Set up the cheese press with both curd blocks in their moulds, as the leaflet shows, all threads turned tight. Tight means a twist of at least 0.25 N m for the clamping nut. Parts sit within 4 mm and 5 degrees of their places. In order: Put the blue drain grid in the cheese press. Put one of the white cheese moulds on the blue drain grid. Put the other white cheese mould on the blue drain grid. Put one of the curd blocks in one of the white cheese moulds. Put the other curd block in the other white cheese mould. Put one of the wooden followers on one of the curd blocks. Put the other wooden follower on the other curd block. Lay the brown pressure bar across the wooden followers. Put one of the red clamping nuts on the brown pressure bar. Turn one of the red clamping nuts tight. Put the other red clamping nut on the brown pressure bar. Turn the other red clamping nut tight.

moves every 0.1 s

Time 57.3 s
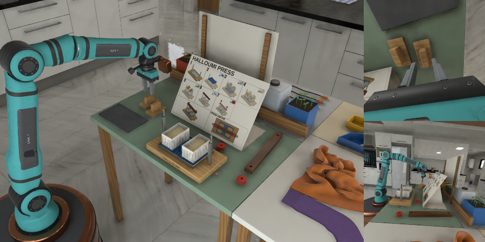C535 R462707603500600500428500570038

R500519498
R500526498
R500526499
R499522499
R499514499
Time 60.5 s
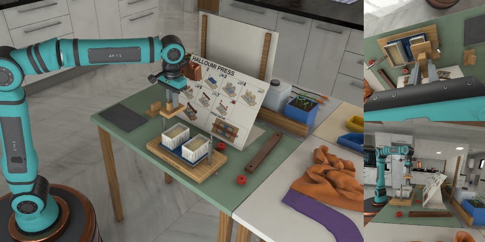C535 R494673519499600501427499569017

R507557490
R502542496
R500524499
hold
R499504500
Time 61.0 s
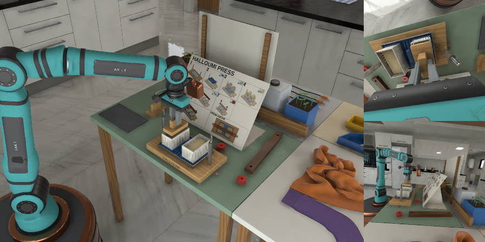C535 R496690516500600500427500568017

hold
hold
R499499500
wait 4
R498498501
hold
hold
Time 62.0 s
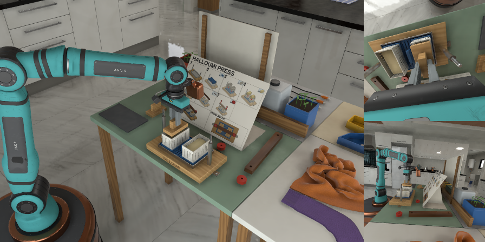C535 R496690516500600500427500568017

R498500501
R498502501
R498504501
R498505501
R498508500
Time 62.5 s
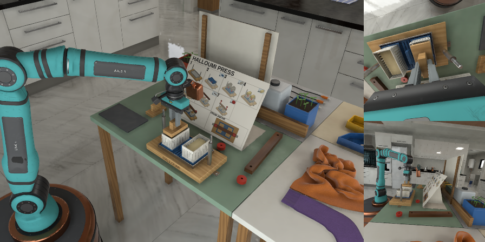C535 R496691516500600500427500568017

R498511500
R499511500
R499509500
hold
R499502500
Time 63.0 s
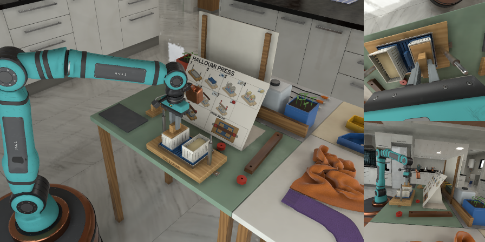C535 R496696516500600500427500568017

hold
hold
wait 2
R499499500500500500513
hold
hold
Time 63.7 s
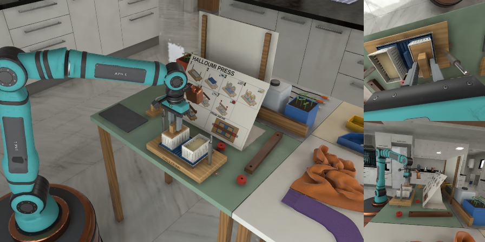C535 R496696516500600500427500568030

hold
R499494501
R499486501
R498471503500500499500
R498453508501500499500
R498446520502500497500
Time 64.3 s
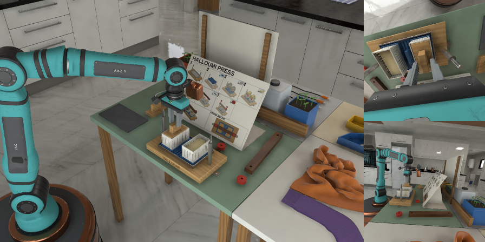C535 R496690517500600500427500569030

R498450535504500496500
R497469553506500494508
R497492569508501493500
R494511580509501492500
R489524585510501491500
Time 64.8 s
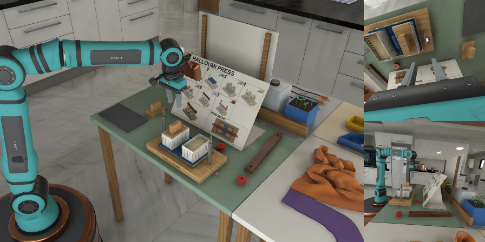C535 R495679536507599507428500569038

R481530584510501490500
R472533582511501490500
R463533578511501490500
R455533575511501490500
R451534569510501491500
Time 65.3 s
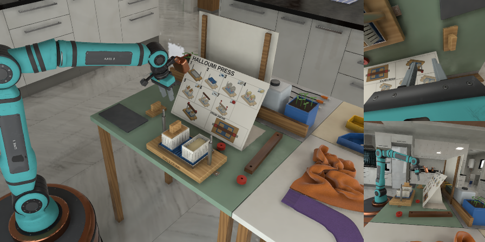C535 R486691567520596519429501570038

R451535563510501491500
R459533551508501493500
R471530535506501495500
R483522519
R491514508
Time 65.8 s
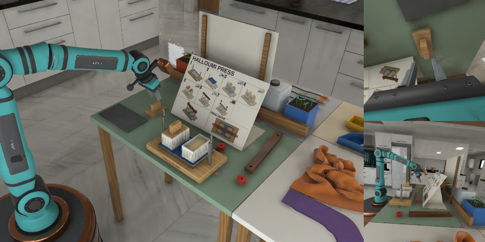C535 R472702585528592527430501571038

R495507503
hold
hold
hold
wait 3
R500499498
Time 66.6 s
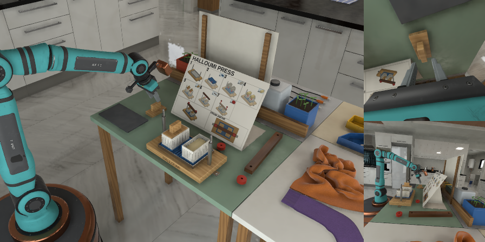C535 R471705587529592528430500571038

hold
hold
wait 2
R499504499
R499510499501500500500
R499520499
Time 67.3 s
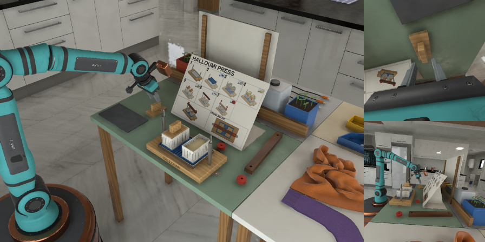C535 R471706586529592528430500571038

R499526499
R500526499
R499521499
R499514499
R499507499500500500462
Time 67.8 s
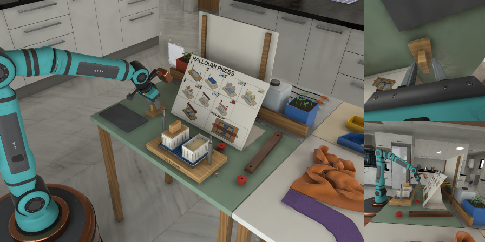C535 R471715586529591529430500571038

hold
hold
hold
R500499500
R500493500
R500483499
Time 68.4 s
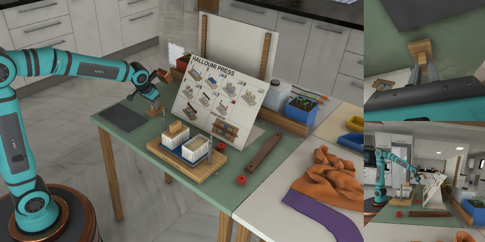C535 R471716586529591529430500571017

R501464497
R503446494
R509431488
R516425481
R526428469500499499500
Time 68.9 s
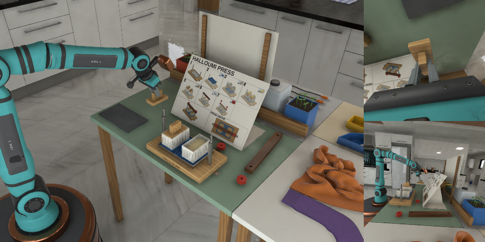C535 R474694583528591529430500571017

R535437458
R545454447
R551468440500499500500
R553480434
R552486430
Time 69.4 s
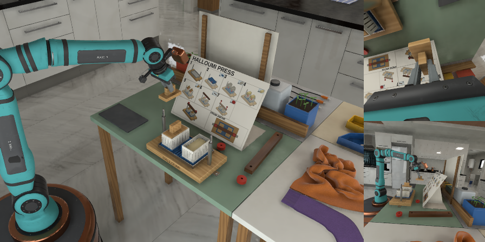C535 R491679562528591530428499570017

R547489426
R544491423
R538491420499499499500
R534491418
R528491416
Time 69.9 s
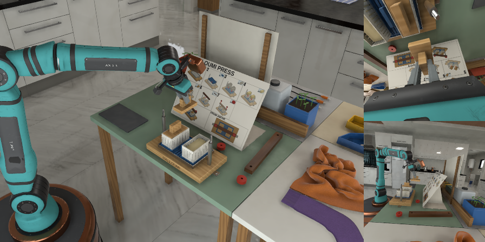C535 R507676533528591530428500569017

R524493415499499500500
R521500415
R519509418
R515524432
R511536448
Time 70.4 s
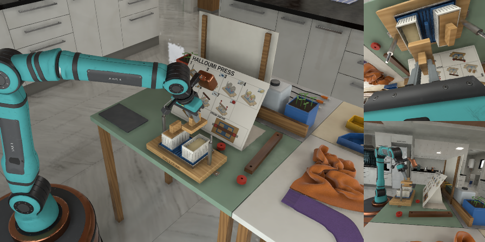C535 R515677505528591530427500568017

R506537469
R502532484
R500520494
R499511498
hold
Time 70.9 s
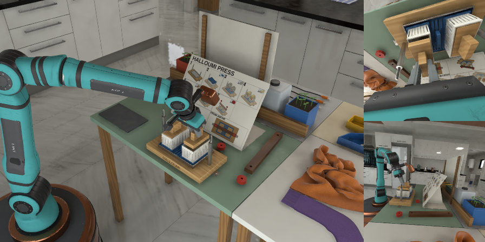C535 R517689497528592529427500569017

hold
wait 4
R498498501
R498498502
hold
hold
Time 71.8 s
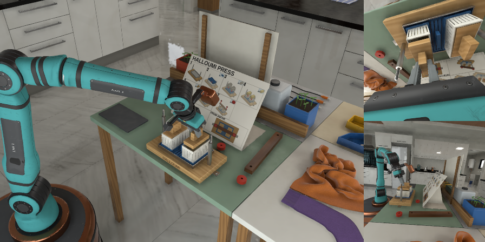C535 R517689497528592529427500569017

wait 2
R498500500
R498501500
R498503500
R499505500
R499508500
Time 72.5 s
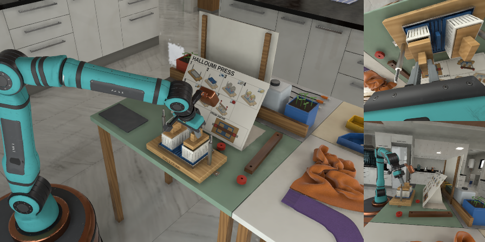C535 R516690497528592529427500569017

R499511500
R499511500
R499509500
hold
hold
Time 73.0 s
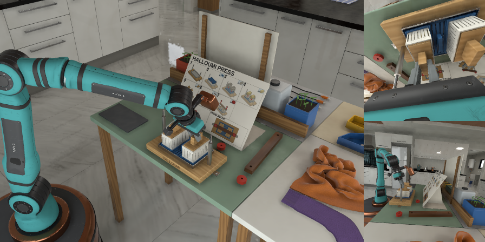C535 R517694497528592529427500569017

hold
hold
R498499501500499500513
hold
hold
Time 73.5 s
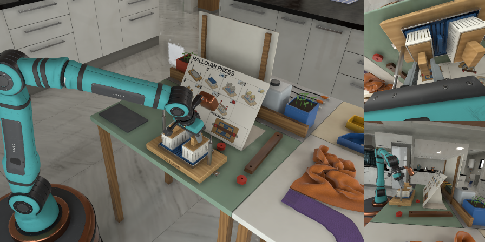C535 R516695497527591530427500568030

hold
R499495500
R499488500
R501474500500503500500
R504457501499506500500
R512448501498515502500
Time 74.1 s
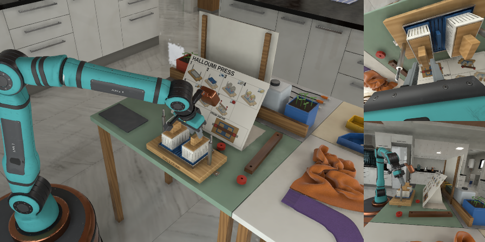C535 R517687497528592528429500570030

R521447502497526504500
R531458502496537506524
R538472503495546508500
R542487504496552510500
R544500504497555510500
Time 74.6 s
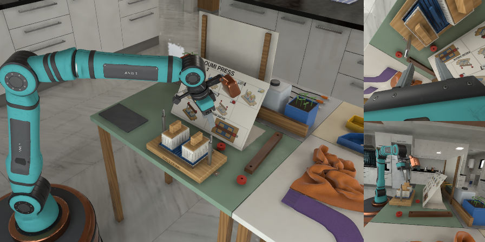C535 R530675498528596509473499596054

R543508505498556511500
R542513506499555511500
R542516507501555511500
R542518507503555510500
R542518508504555509500
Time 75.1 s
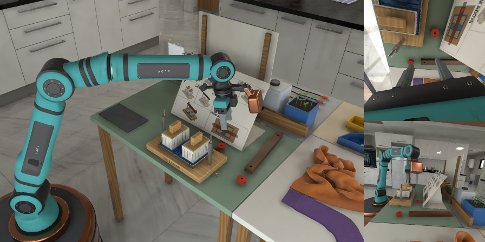C535 R547680500514599494544499590054

R541518509506555509500
R542518510507555508500
R542518510509555507500
R543518510510555506500
R543518511511555505500
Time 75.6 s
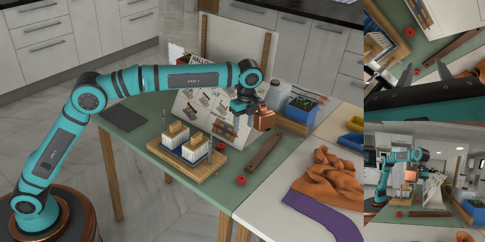C535 R563687503501600500593499537054

R544519511511554503500
R545522512511554501500
R545526512511553499500
R544531511511552498500
R541538509510547497500
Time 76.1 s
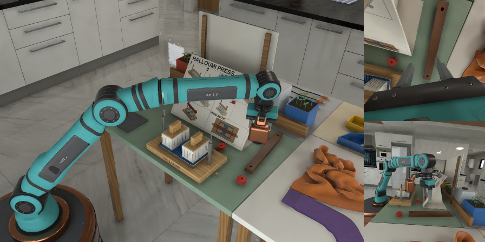C535 R580697508505599513595500468054

R535545507508540497500
R525544505506529497500
R515538503503518498500
R506526502
R501514501
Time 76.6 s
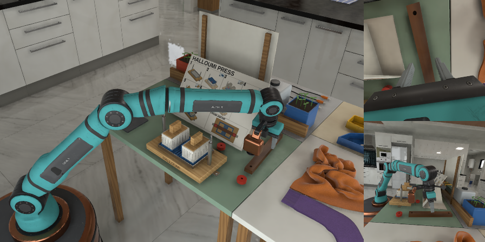C535 R589713509512598516579500439054

R500506501500501499500
hold
hold
hold
hold
R498507500
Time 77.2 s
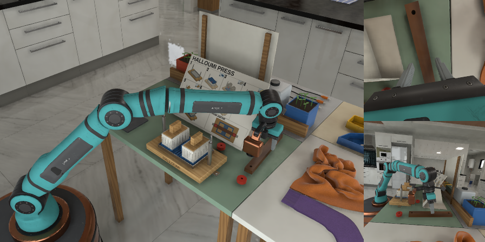C535 R589714509513598516579500439054

R498516500
R498523500
R499524500
R499518500
R499510500500500500460
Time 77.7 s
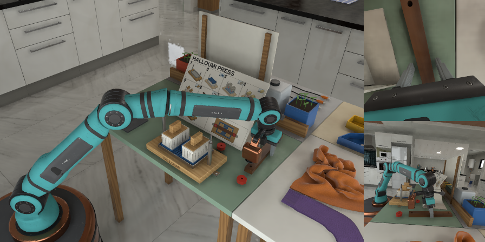C535 R589722509513598516579500439050

R498504500500500500460
R498500500500500500461
hold
R499499500
R499492500
R499483500
R498463500
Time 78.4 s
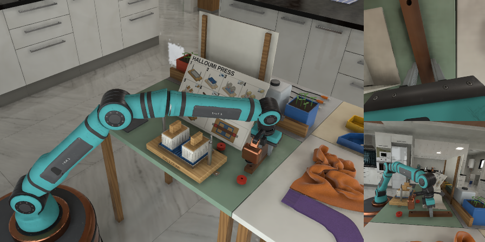C535 R589722509513598516579500439033

R496444499
R493427497
R489418493
R482415488500499500500
R474417482
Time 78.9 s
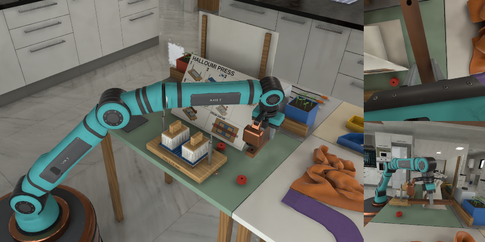C535 R587700508513598516579500439033

R461427474500498500500
R450440467500497500500
R438458460500495500500
R430474457500493500500
R425486461500487500500
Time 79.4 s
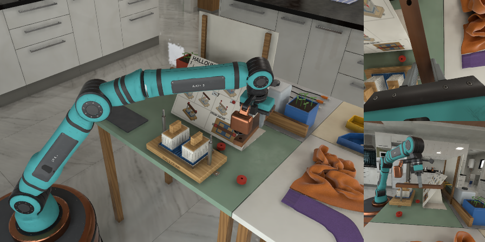C535 R569676495512598517582500443033

R422492469500481500500
R422494484500472500500
R425495497499464500500
R431495511499458500500
R436496522499454500500
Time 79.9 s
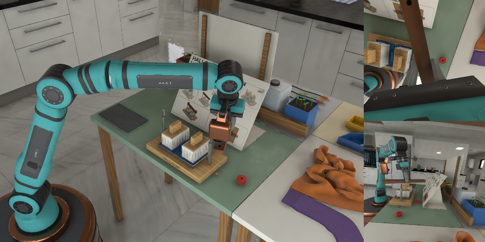C535 R543674488507598520595499470033

R441496529500452501500
R443496531500450501500
R444496532500450501500
R445497532500450500500
R448500530500453500500
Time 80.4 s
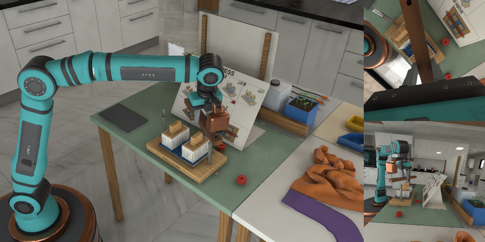C535 R519673499492598519592500539033

R454504527500458500500
R466508519500470500500
R479512512500482500500
R489510506
R495506503500496500500
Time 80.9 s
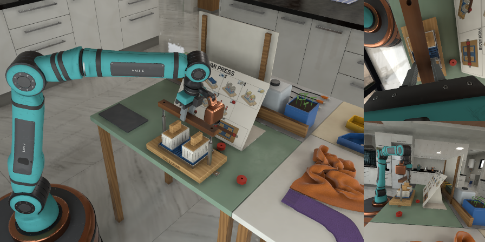C535 R507677507485598514570500572033

R497502501
R498499501500499500500
hold
hold
R499500500
R498502500
